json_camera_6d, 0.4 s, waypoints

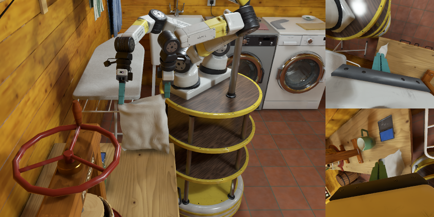R -191 -31 1360, -6 100 2, -4 -2 100, 2. L 19 -64 1334, -2 75 67, 2 67 -75, 2. Camera 986, 1 -85 -53
{"right": {"position": [-0.191, -0.031, 1.360], "rotation": [-0.997, -0.063, -0.042, -0.041, -0.018, 0.999], "gripper": 0.002}, "left": {"position": [0.019, -0.064, 1.334], "rotation": [1.000, -0.002, 0.025, 0.020, 0.666, -0.745], "gripper": 0.002}}

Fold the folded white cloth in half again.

{"right": {"position": [-0.191, 0.024, 1.328], "rotation": [-0.996, -0.075, -0.041, -0.043, 0.028, 0.999], "gripper": 0.003}, "left": {"position": [0.021, -0.009, 1.302], "rotation": [1.000, -0.005, 0.024, 0.022, 0.602, -0.798], "gripper": 0.003}}
